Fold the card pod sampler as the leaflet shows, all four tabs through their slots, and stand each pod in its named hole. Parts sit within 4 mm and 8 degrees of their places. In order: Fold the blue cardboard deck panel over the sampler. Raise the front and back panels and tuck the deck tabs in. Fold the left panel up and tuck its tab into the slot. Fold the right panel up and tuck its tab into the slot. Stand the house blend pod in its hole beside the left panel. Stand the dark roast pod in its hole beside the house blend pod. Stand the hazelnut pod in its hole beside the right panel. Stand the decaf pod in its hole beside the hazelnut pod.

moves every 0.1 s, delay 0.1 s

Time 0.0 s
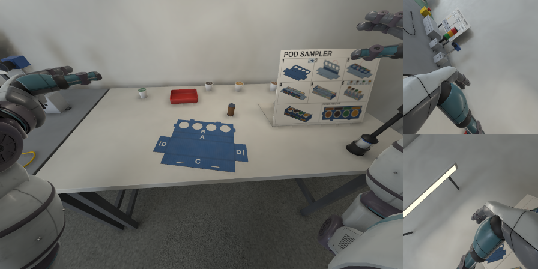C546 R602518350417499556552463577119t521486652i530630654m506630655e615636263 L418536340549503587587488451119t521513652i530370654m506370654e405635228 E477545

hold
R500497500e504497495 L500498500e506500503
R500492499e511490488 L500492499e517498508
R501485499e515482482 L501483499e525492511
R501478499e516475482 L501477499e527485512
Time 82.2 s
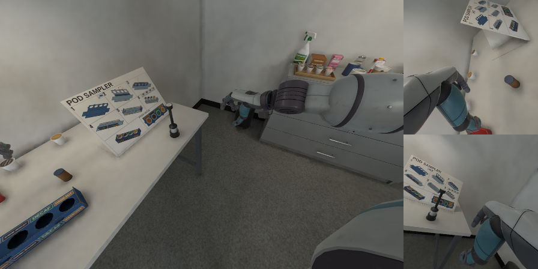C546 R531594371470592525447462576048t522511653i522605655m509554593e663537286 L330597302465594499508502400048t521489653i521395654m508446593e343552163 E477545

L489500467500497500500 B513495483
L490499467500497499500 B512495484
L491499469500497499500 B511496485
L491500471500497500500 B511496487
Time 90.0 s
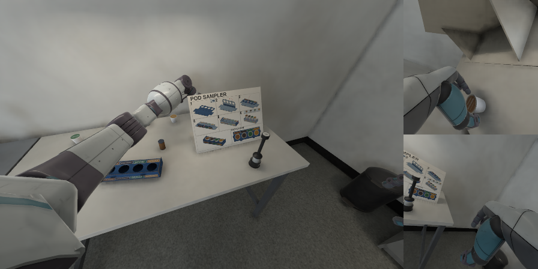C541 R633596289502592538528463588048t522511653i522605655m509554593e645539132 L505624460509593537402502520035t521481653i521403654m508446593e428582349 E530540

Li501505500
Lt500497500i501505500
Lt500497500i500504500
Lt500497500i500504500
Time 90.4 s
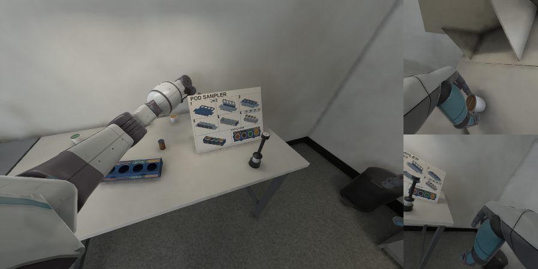C541 R633596289502592538528463588048t522511653i522605655m509554593e645539132 L505624460509593537402502520030t521477653i522409655m508446593e428582349 E530540

Lt500499500i500501500m500500499
Lm500500498
Lm500500497
Li500502500
Lm500500498
hold
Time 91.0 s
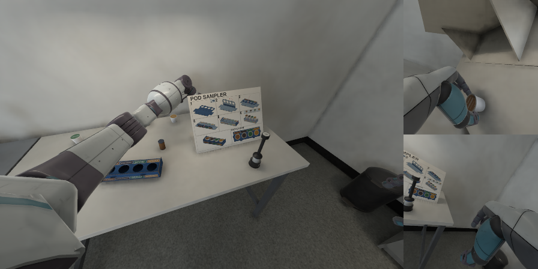C541 R633596289502592538528463588048t522511653i522605655m509554593e645539132 L505624460509593537402502520030t521477653i522409655m509446590e428582349 E530540

L500501500t500498500
hold
hold
Li500502500
L500496500500499500500t500498500
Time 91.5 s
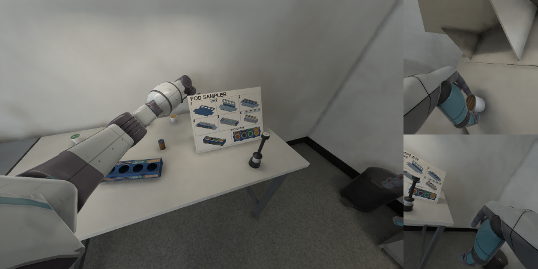C541 R633596289502592538528463588048t522511653i522605655m509554593e645539132 L505625460509593537402502520029t521477653i522410655m509446590e428582349 E530540

L500478500500496500500i500502500
L499459499500492500500t500498500
L491450496500490500500i500503500
L480457491500490500500t500498500
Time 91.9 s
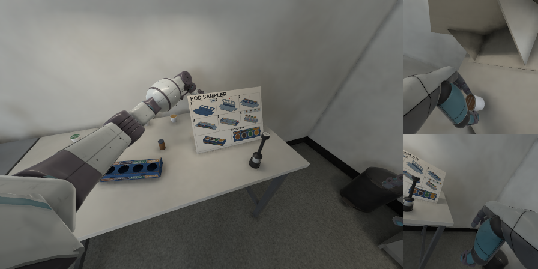C541 R633596289502592538528463588048t522511653i522605655m509554593e645539132 L505613459506593537401502512027t521476653i522410655m509446590e423579349 E530540

L466471487500490499500e455495490
L456486483500490499500
L451496481499490499500
L451500481499490500500
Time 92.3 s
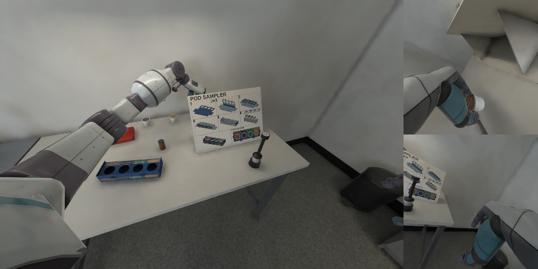C541 R633596289501592539528463588048t522511653i522605655m509554593e645539132 L490603453501592538400502497027t521476653i522411655m509446589e402578343 E530540

L451500481500490500500
L452500480500490500500
L454500475499490499500e447487471
L457500471499490499500
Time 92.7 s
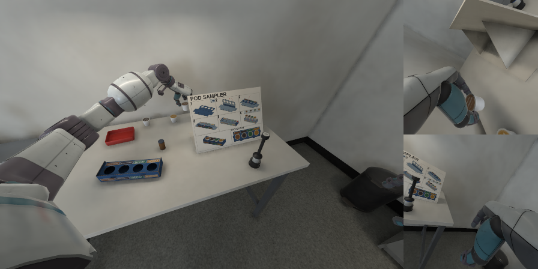C541 R633596289501592539528463588048t522511653i522605655m509554593e645539132 L469603445495592538402502481027t521476653i522411655m509446589e380575332 E530540

L464500463500490500500
L473500457500490500500
L482499452499490500500
L487499449499490500500
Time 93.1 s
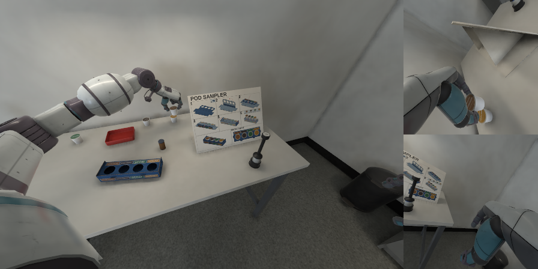C541 R633596289501592539528463588048t522511653i522605655m509554593e645539132 L455603428490592537406503467027t521476653i522411655m509446589e359563317 E530540

L490499448499490500500
L491499448499490499500
L491499448499490499500
L491499452499491500500
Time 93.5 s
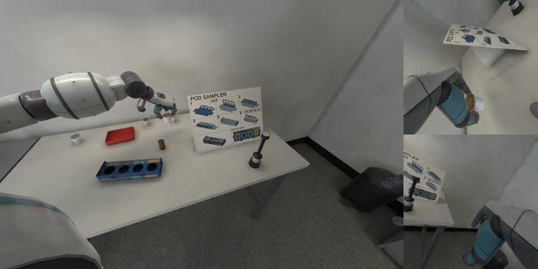C541 R633596289501592539528463588048t522511653i522605655m509554593e645539132 L450602406484592535412503453027t521476653i522411655m509446589e346540304 E530540

L494500470499494500500
L498500489
hold
hold
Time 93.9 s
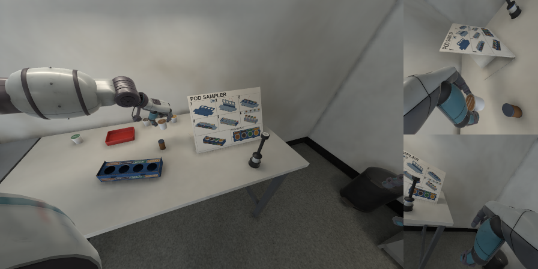C541 R633596289501592539528463588048t522511653i522605655m509554593e645539132 L448602395482593533416502446027t521476653i522411655m509446589e344530301 E530540

hold
hold
L500499500
L500499500
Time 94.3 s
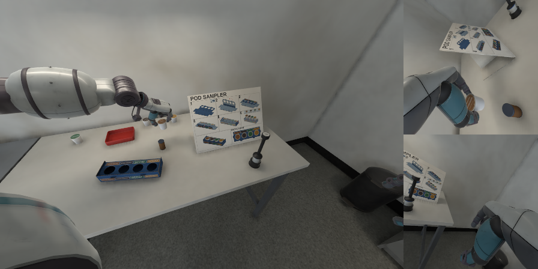C541 R633596289502592538528463588048t522511653i522605655m509554593e645539132 L448602396482593533416502446027t521476653i522411655m509446589e344530301 E530540

hold
hold
hold
hold
B499497506
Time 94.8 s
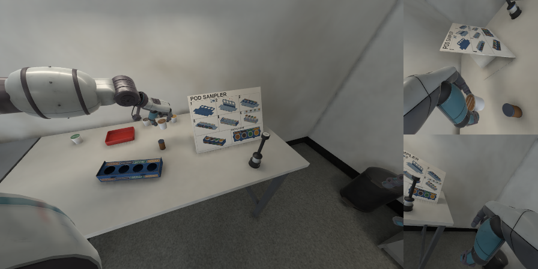C541 R633596289502592538528463588048t522511653i522605655m509554593e645539132 L448602395482593533416502446027t521476653i522411655m509446589e344530300 E530540

B496491516
B494483527
B492477537
B490471546
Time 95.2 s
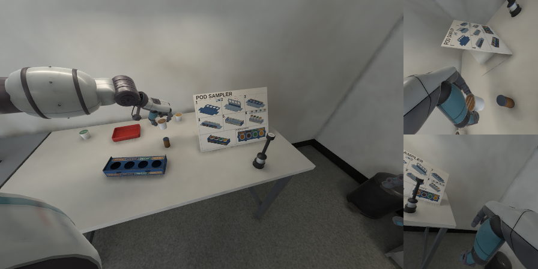C541 R633596289502592538528463588048t522511653i522605655m509554593e646539132 L448602395482593532416502446027t521476653i522411655m509446589e344530300 E530540

B488467553
L500500500 B488465557
B488464558
B488465558
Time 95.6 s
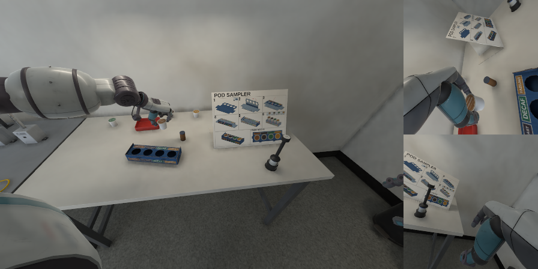C541 R633596289502592538528463588048t522511653i522605655m509554593e645539132 L448602396482593533416502446027t521476653i522411655m509446589e344530301 E530540

B489466555
B490469550
B491474543
B492480534
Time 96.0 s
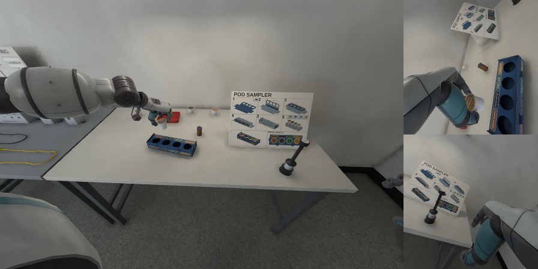C541 R633596289502592538528463588048t522511653i522605655m509554593e645539133 L448602396482593533416502446027t521476653i522411655m509446589e344530301 E530540

B495486524
B497493513
hold
hold
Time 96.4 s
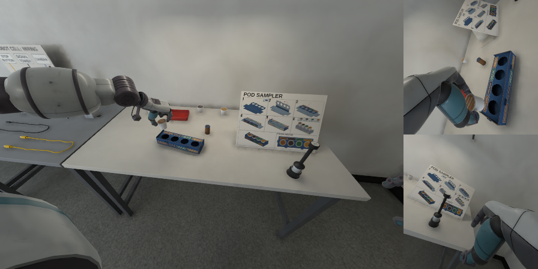C541 R633596289502592538528463588048t522511653i522605655m509554593e645539132 L448602396482593533416502446027t521476653i522411655m509446589e344530301 E530540

hold
hold
hold
L501511498499500502500
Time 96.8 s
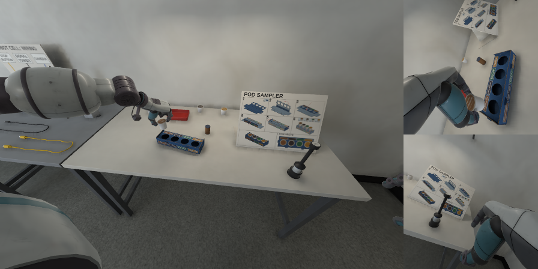C541 R633596289502592538528463588048t522511653i522605655m509554593e645539132 L448602396482593533416502446027t521476653i522411655m509446589e344530300 E530540

L501524497498500503500
L501531497497500504500
L501529497497500504500
L501522498
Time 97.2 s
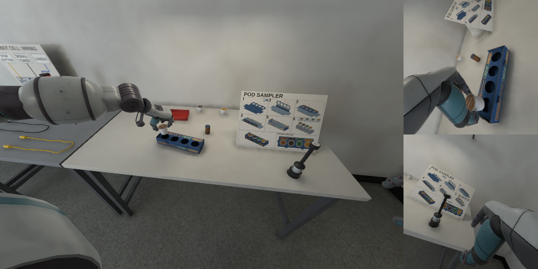C541 R633596289502592538528463588048t522511653i522605655m509554593e645539132 L449613394477593529416496447027t521476653i522411655m509446589e346538303 E530540

L500516499
L500514499
L500516499
L500514500
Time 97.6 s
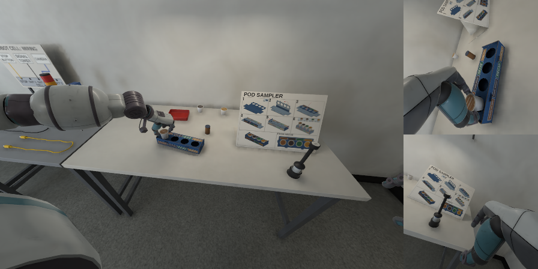C541 R633596289502592538528463588048t522511653i522605655m509554593e645539132 L448620394476593529416495446027t521476653i522411655m509446589e346541305 E530540

L501511500
hold
L500502500
L501500501t500499500i500501500
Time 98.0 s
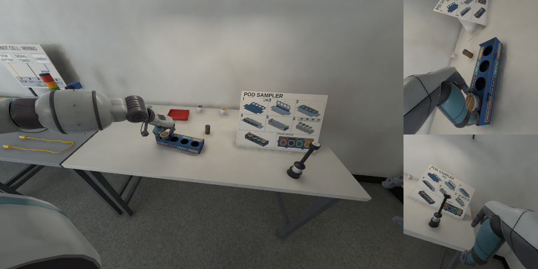C541 R633596289502592538528463588048t522511653i522605655m509554593e645539132 L449623394477593529416495447027t521476653i522411655m509446589e346542305 E530540

L502500501t500501500i500499500
L502500501
L502499501t500501500i500499500
L502494501t500502500i500498500
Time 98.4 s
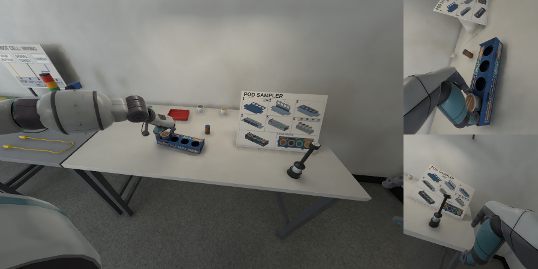C541 R633596289502592538528463588048t522511653i522605655m509554593e645539132 L449623394477593529416495447029t521477653i522410655m509446589e347544305 E530540

L501486501
L500470502501501500500t500504500i499496500
L502458505501502500500t500507500i499492500m500500502
L511462517501503500500t500510500i499490499
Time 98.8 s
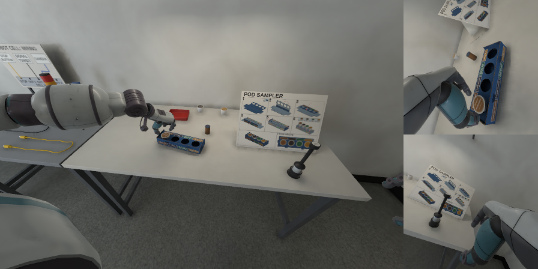C541 R633596289502592538528463588048t522511653i522605655m509554593e645539132 L450611395477592530415496448035t521481653i521405655m509446590e346540305 E530540

L518476532501503500500t500511500i500489499m500500502
L523491542501503499500t500507500m500500502
L525498546501503499500t500502500e535557531
L526500545502503500500
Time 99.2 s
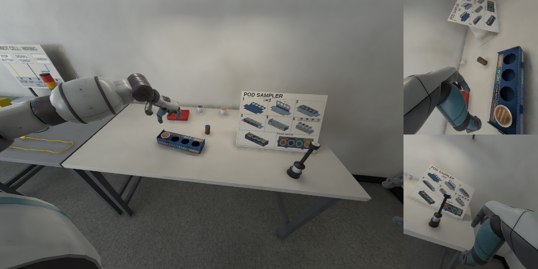C541 R633596289502592538528463588048t522511653i522605655m509554593e645539132 L459605411480593532412498452050t521491653i521395654m509446593e356562314 E530540

L527499544502503500500
L526500544502503500500
L526500545503503500500
L526501545503503500500
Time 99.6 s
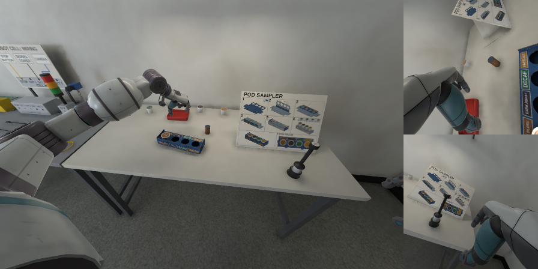C541 R633596289502592538528463588048t522511653i522605655m509554593e645539132 L468604428482592534410499456049t521490653i521395654m509446593e370574324 E530540

L525501545502503500500
L525501545502503500500
L526501545503502500500
L526503545503502500500
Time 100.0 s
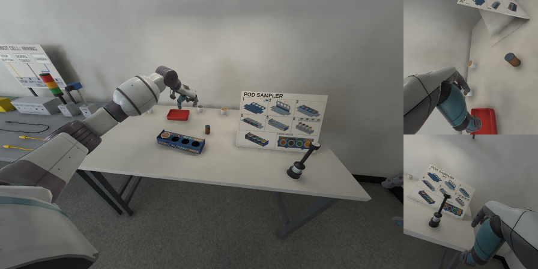C541 R633596289502592538528463588048t522511653i522605655m509554593e645539132 L481605449484592537408500460049t521490653i521395654m509446593e394582338 E530540

L525505545503503500500e546498522
L525508545503503500500e547495520
L524511544503503500500
L524512544503503500500
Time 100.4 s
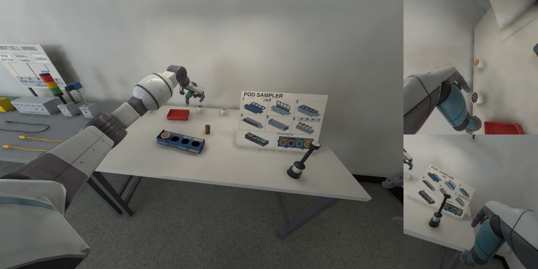C541 R633596289502592538528463588048t522511653i522605655m509554593e645539132 L491607468486591539407501464049t521490653i521395654m509446593e416580347 E530540

L523513540503502500500
L515508525
L505503510
L498500502502500500500
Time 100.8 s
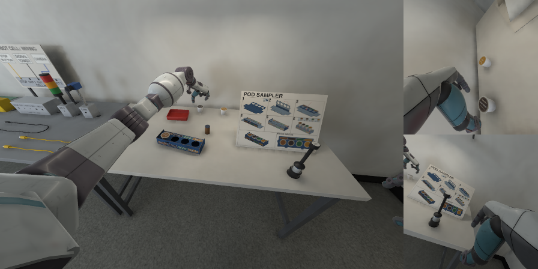C541 R633596289502592538528463588048t522511653i522605655m509554593e645539132 L498611479487590541406502466049t521490653i521395654m509446593e430577351 E530540

hold
hold
hold
hold
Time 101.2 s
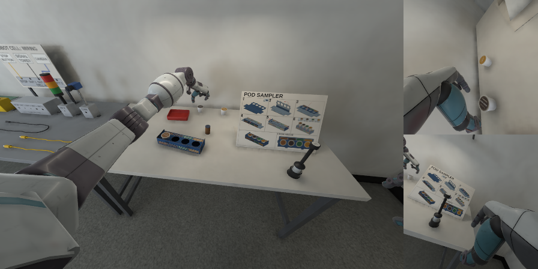C541 R633596289502592538528463588048t522511653i522605655m509554593e645539132 L498611479488590542406503467049t521490653i521395654m509446593e430577351 E530540

L500500501
L500501501
L500501501
hold
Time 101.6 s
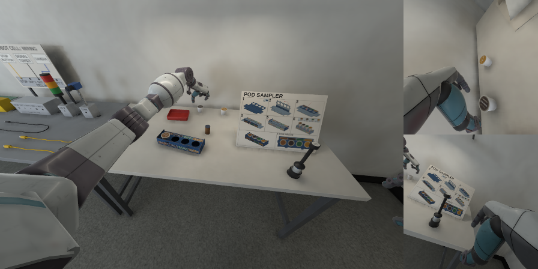C541 R633596289502592538528463588048t522511653i522605655m509554593e645539132 L498611480488590542406503467049t521490653i521395654m509446593e431577351 E530540

hold
hold
L503511500t500499500i500502500
L506523501t500498500i500503500m500500499
L506530501m500500501
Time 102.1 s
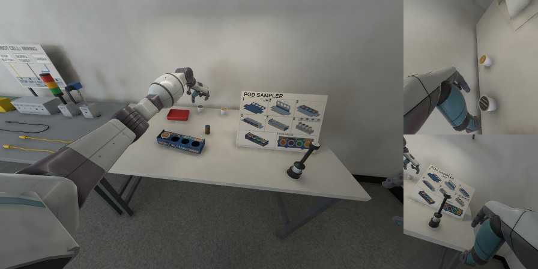C541 R633596289502592538528463588048t522511653i522605655m509554593e645539132 L498614480488590542406503467048t521489653i521395654m509446593e432579351 E530540

L502528500t501498500i500502500m500500499
L499521500i500500501m500500501
L500512500t500499500
L501505500
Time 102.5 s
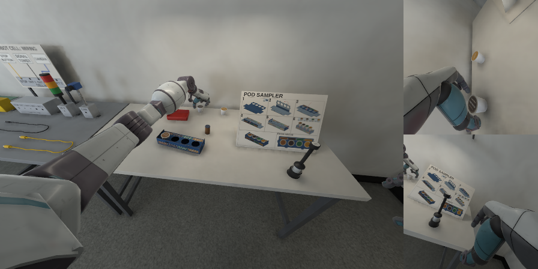C541 R633596289502592538528463588048t522511653i522605655m509554593e645539132 L499624480488590542406503467046t522488653i521397655m509446593e434582350 E530540

hold
Li500500499
hold
hold
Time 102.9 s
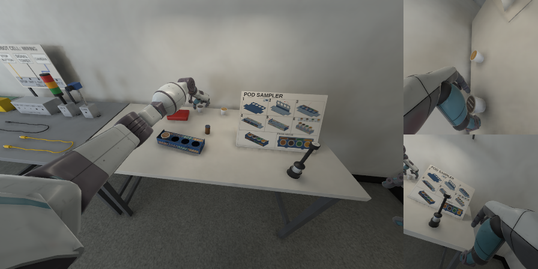C541 R633596289502592538528463588048t522511653i522605655m509554593e645539132 L500625480488590542406503467045t521487653i521397655m509446593e434582350 E530540

hold
L499500499
hold
hold
hold
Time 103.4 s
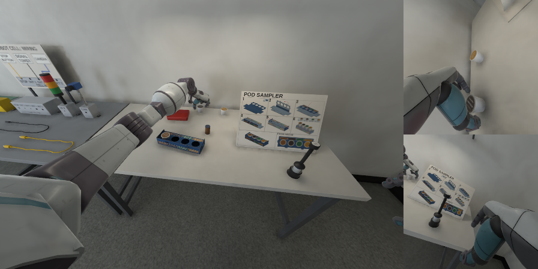C541 R633596289502592538528463588048t522511653i522605655m509554593e645539132 L499625480488590542406503467045t521487653i521397654m509446593e433582350 E530540

Lt500498500i500503500
Lt500495500i500506500
hold
Lt500495500i500505500
Lt500496500i500505500
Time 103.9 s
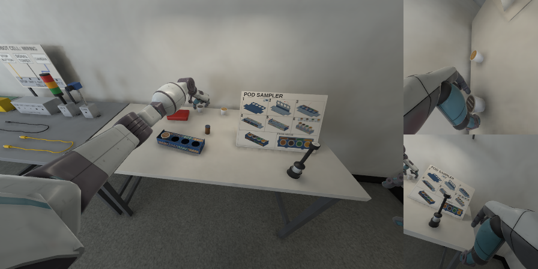C541 R633596289502592538528463588048t522511653i522605655m509554593e645539132 L499625480488590542406503467039t521483653i521402654m509446593e433582350 E530540

Lt500496500
Lt500496500i500504500
Lt500496500i500504500
Lt500496500i500504500
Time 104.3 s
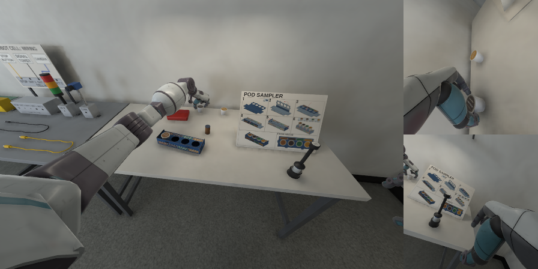C541 R633596289502592538528463588048t522511653i522605655m509554593e645539132 L499625480488590542406503467032t521479653i522407654m509446593e433582350 E530540

Lt500496500i500504500
Lt500496500i500504500
Lt501499500i500501500m500500499
Lm500500497
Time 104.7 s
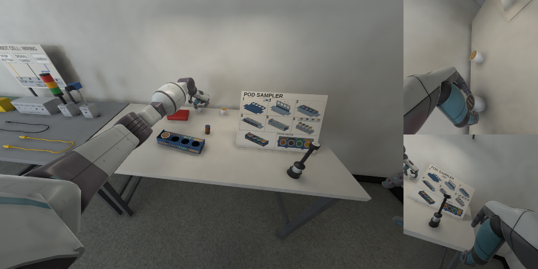C541 R633596289502592538528463588048t522511653i522605655m509554593e645539132 L499625480488590542406503467027t521475653i522410655m509446593e433582350 E530540

Lt500498500i500502500
Lm500500497
hold
hold
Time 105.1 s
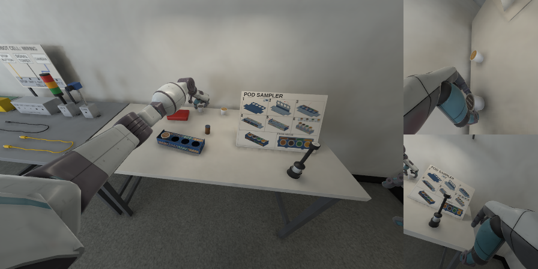C541 R633596289502592538528463588048t522511653i522605655m509554593e645539132 L499625480488590542406503467026t521475654i522411655m509446590e433582350 E530540

hold
Lt501498500
hold
L500497499
L500478499
L499458497
